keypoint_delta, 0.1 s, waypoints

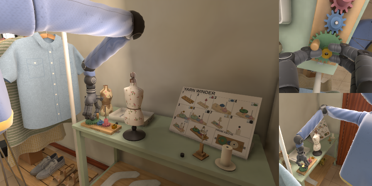R -323 417 999, 0 100 0, -29 0 -96, 13, tips 0 -19 158, 15 15 160, -15 18 160. Base. Camera 469, 0 24 97, 100 1 0

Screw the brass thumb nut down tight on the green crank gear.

R501499499505500482493500520t500514493i500490495m500486493 B500500501
